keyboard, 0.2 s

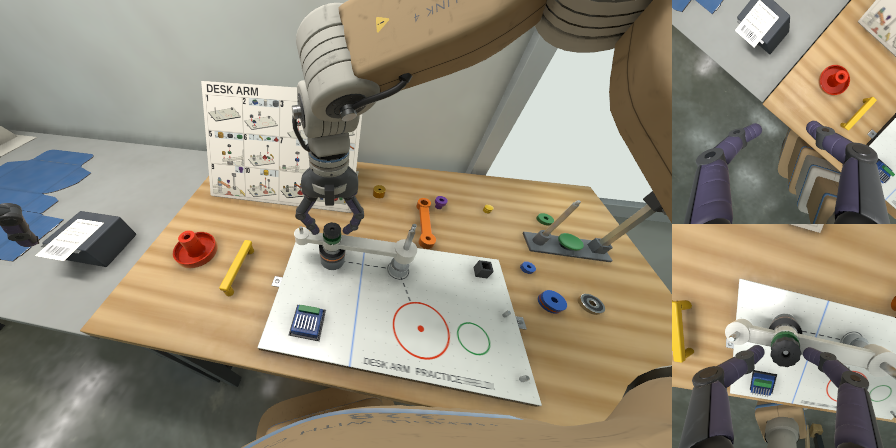R -9 373 314, 1 100 0, 100 -1 1, 45, tips 0 -31 146, 0 30 146. L -419 245 171, -16 95 25, 84 0 55, 52, tips 0 34 146, 0 -34 146. Base. Head -13 49. Camera 1322, 0 75 66, 100 0 0

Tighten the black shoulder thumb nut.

R> q25
